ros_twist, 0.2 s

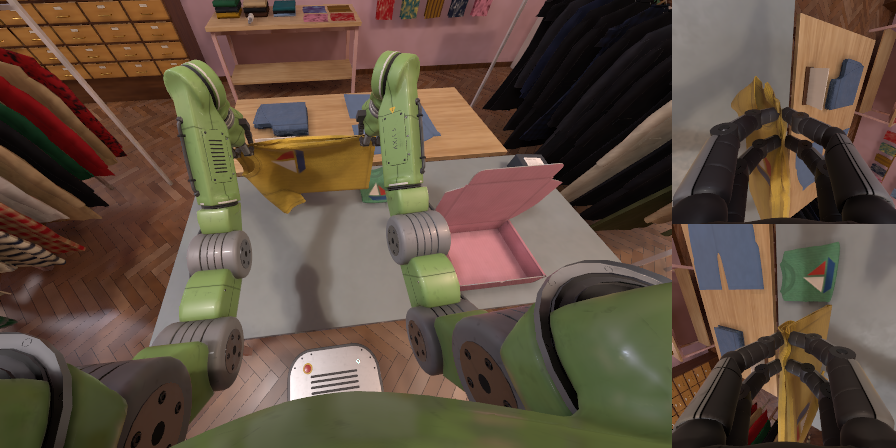R 690 -177 359, 53 1 -85, -85 -1 -53, 1, tips 18 -5 147, 18 12 146, -18 8 146, -18 -8 147. L 688 190 360, 53 1 -85, 85 1 53, 1, tips 19 3 147, 18 -13 146, -18 -10 147, -18 7 147. Base. Camera 106 -9 774, 55 -7 -83, -12 -99 0

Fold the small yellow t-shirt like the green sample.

right_twist: {linear: {x: 0.000, y: 0.000, z: 0.000}, angular: {x: 0.00, y: 0.00, z: 0.00}}
right_gripper: {position: 0.000}
right_thumb: {thumb_x: 0.000, thumb_y: 0.000, thumb_z: 0.000}
right_index: {index_x: 0.000, index_y: 0.000, index_z: 0.000}
right_middle: {middle_x: 0.000, middle_y: 0.000, middle_z: 0.000}
right_ring: {ring_x: 0.000, ring_y: 0.000, ring_z: 0.000}
left_twist: {linear: {x: 0.000, y: 0.000, z: 0.000}, angular: {x: 0.00, y: 0.00, z: 0.00}}
left_gripper: {position: 0.000}
left_thumb: {thumb_x: 0.000, thumb_y: 0.000, thumb_z: 0.000}
left_index: {index_x: 0.000, index_y: 0.000, index_z: 0.000}
left_middle: {middle_x: 0.000, middle_y: 0.000, middle_z: 0.000}
left_ring: {ring_x: 0.000, ring_y: 0.000, ring_z: 0.000}
cmd_vel: {linear: {x: 0.000, y: 0.000}, angular: {z: 0.00}}
